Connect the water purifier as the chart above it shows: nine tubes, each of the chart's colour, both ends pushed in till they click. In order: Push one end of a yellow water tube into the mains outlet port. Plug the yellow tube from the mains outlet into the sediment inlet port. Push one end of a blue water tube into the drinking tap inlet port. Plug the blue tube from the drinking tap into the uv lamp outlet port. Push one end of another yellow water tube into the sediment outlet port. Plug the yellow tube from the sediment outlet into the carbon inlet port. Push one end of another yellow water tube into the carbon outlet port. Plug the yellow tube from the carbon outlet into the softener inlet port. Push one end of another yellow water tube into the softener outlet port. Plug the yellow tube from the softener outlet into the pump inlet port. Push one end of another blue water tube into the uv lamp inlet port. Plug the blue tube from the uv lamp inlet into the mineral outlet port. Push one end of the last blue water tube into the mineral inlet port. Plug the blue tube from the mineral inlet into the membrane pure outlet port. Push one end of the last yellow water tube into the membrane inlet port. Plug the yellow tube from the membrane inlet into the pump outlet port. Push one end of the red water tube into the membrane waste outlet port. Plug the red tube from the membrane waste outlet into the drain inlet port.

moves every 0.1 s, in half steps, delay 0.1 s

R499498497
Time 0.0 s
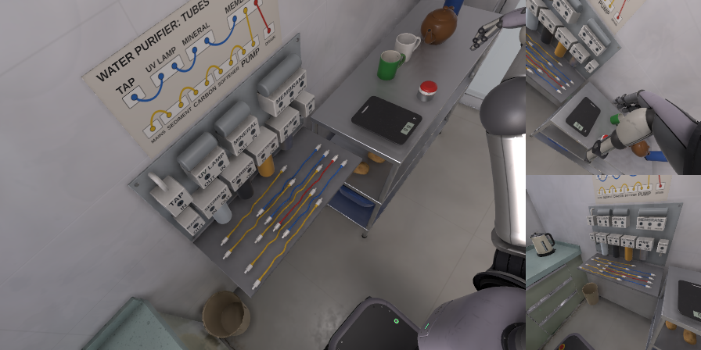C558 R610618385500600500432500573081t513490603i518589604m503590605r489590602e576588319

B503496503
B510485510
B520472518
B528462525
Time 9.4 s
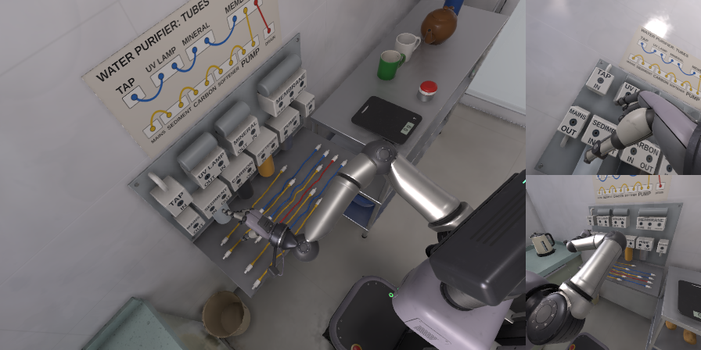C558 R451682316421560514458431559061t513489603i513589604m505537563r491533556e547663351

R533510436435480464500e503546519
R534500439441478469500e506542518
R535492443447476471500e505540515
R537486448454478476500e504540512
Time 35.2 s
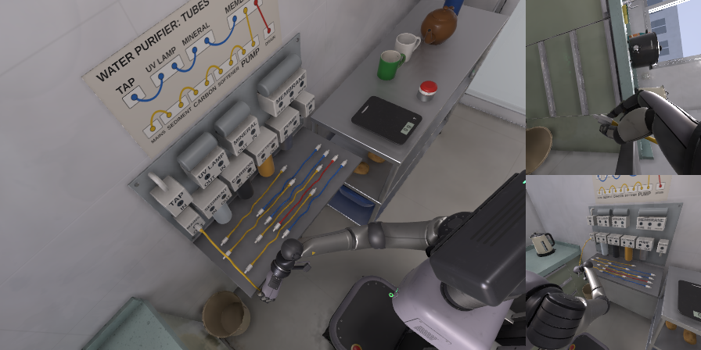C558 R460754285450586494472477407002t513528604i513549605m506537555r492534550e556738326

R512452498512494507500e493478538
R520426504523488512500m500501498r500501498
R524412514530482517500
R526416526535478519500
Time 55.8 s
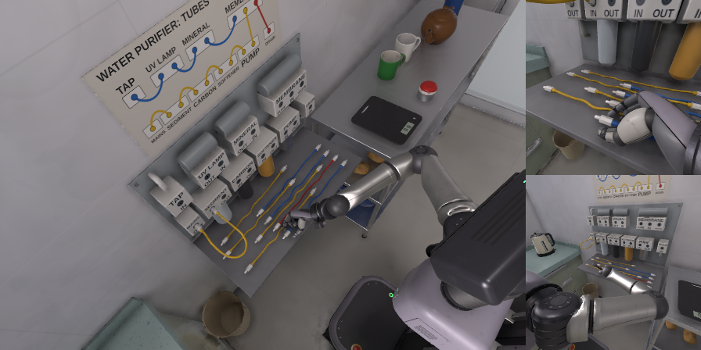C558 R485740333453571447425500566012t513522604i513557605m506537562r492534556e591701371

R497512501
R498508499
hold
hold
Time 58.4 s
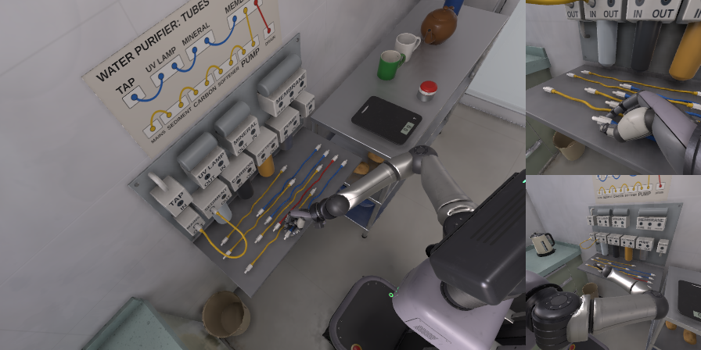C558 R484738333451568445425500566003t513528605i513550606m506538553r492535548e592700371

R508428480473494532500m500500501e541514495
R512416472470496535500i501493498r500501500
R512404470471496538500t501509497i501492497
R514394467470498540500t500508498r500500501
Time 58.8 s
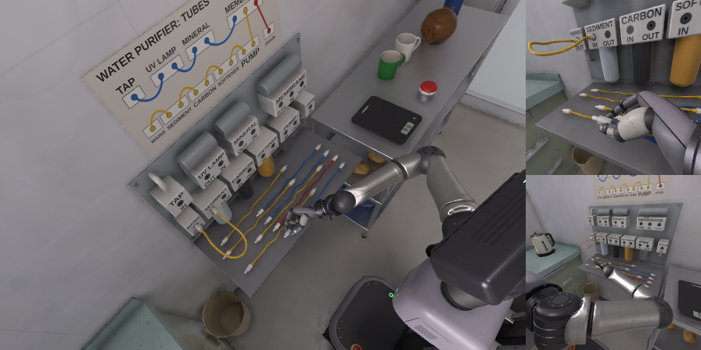C558 R485725329442549435424496565004t514528605i513550606m506538554r492536548e598702370

R511386468472500540500i501493498m500499501
R510378470472502540500i501492498
R507370473474506541500e504544484
R504368476475508539500e489544485
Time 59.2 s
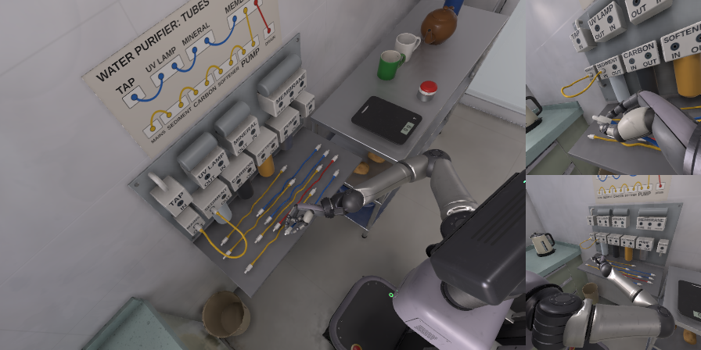C558 R487705324433524429426489566003t513528605i513551606m506537555r492536548e601706369

R501366481474508537500t501509497i501491497e476544486
R499364487473508532500t501511497i501490497m500501499r500500499
R501362492474508530500t501512496i502488496
R503368497477508525500t501513495i502487495e459492505
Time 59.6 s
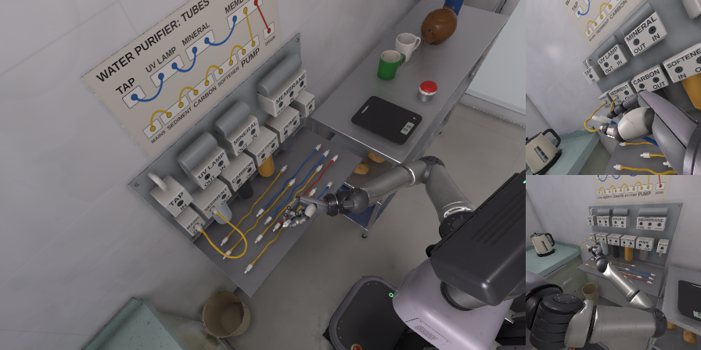C558 R487682322428500431432486572003t513529605i513550606m506538554r492536548e597712367

R506378500479508519500t502514495i503485494m500500499e466464514
R508390506483508515500t502515495e478442521
R512400507486506512500t501513496i502488496e490432524
R514406512489506511500t501514495i502487495e498436521
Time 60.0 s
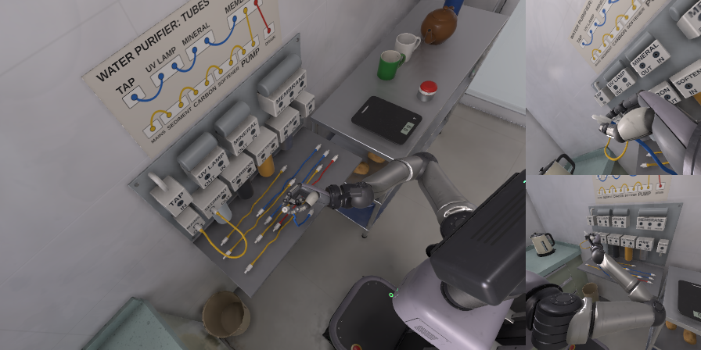C558 R488663323425486435436487576003t514528605i514550606m506538553r492536547e592704370

R515410515492504510500t501513496i501488496e504432517
R514426512493504506500t500509497i500492497e506440511
R510454508t500507498i500493498
Rm500500501r500500501
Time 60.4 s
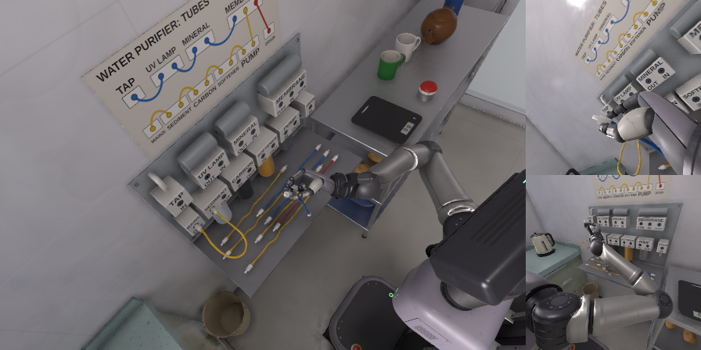C558 R491650326425480437438488578003t514528605i513550606m506538553r492536547e593694372

hold
R499498497
hold
hold
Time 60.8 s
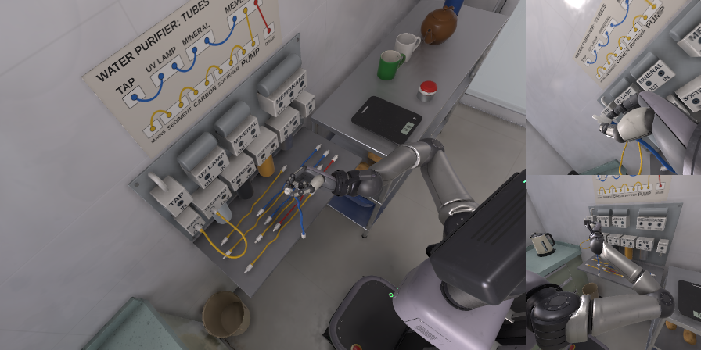C558 R491650326425480437438489578003t514528605i513551606m506538554r492536548e593694372

hold
R497500497
hold
R495500496
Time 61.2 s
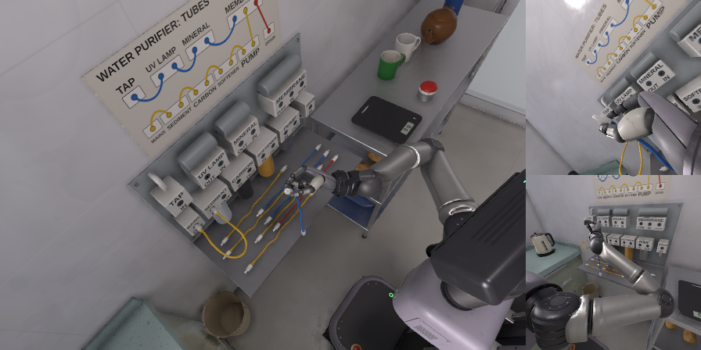C558 R491650326425480437438489578003t514528605i513551606m506538554r492536548e593694372

hold
hold
hold
hold
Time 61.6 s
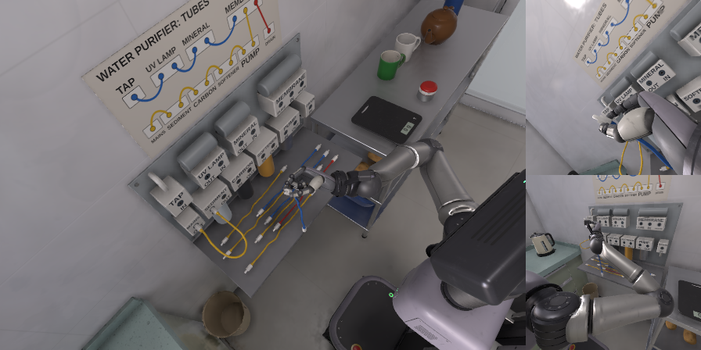C558 R491650326425480437438489578003t514528605i513551606m506538554r492536548e593694372

hold
hold
hold
hold
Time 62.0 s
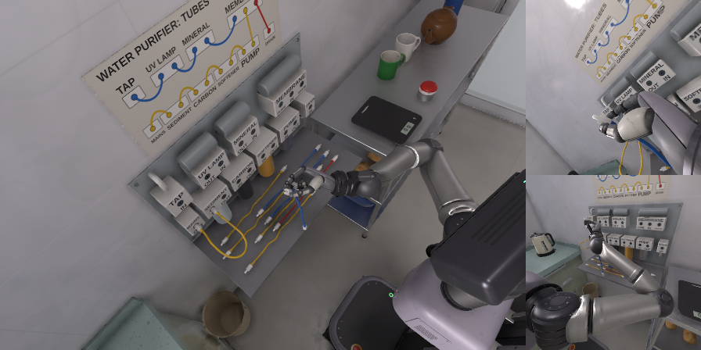C558 R491650326425480437438489578003t514528605i513551606m506538554r492536548e593694372

hold
hold
hold
hold
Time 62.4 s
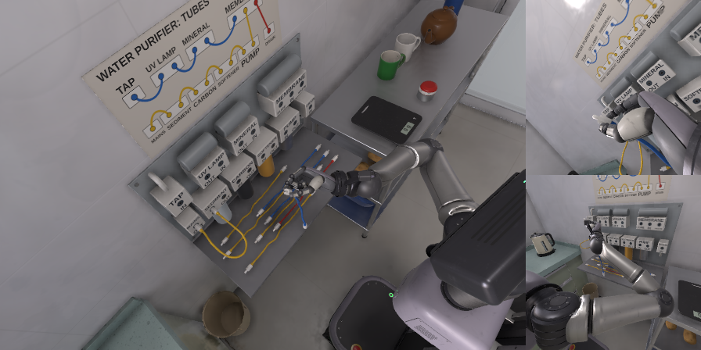C558 R491650326425480437438489578003t514528605i513551606m506538554r492536548e593694372

R493500486485502494500t500509498i501491497m500500501
R486498477471504486500t500510497i502490496
R480498466460506481500m500500499r500500499
R476498464455508479500i502490497
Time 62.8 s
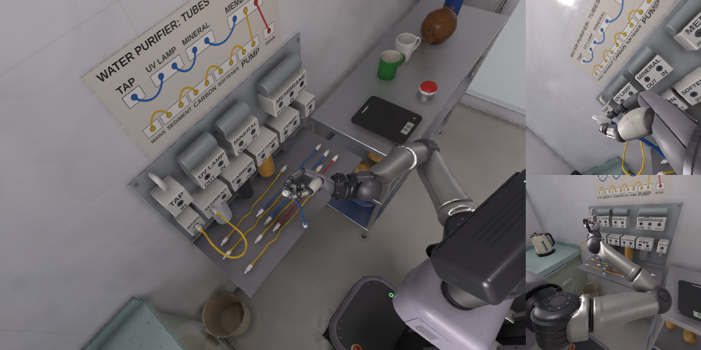C558 R489649324422477441439502580003t513528605i513550605m506538554r492536548e588693372

R477498462455508479500
R476498464453508478500
R476496464454508476500
R474496463454508476500e414486477
